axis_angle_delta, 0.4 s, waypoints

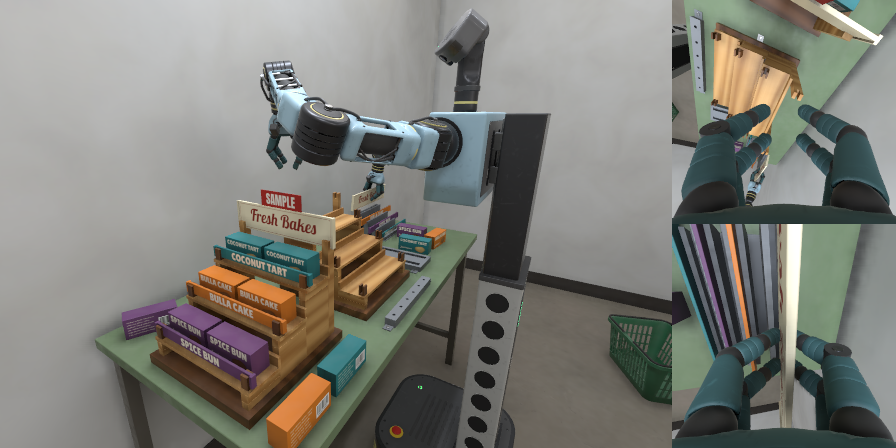R 570 -482 138, 18 -1 -98, 98 0 18, 0, tips 19 -9 131, 19 7 131, -19 7 131, -19 -9 130. L 444 278 408, 9 -22 -97, 93 38 0, 28, tips 19 22 131, 19 -22 131, -19 -22 131, -19 22 131. Base. Camera -179 998 532, 52 -80 -31, -84 -55 0

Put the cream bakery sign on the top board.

right position: -0.5 5.9 9.3; rotation: 0.16 -0.99 0.04 1.6; gripper: 0.0; thumb: -0.1 1.7 -0.9; index: 0.0 -2.1 -1.2; middle: 0.0 -2.2 -1.2; ring: 0.0 1.9 -1.0
left position: 0.0 0.0 0.0; rotation: -0.74 -0.66 0.15 0.1; gripper: 2.7; thumb: 0.0 0.0 0.0; index: 0.0 0.0 0.0; middle: 0.0 0.1 0.0; ring: 0.0 0.0 0.0
base: 0.0 0.0 0.0
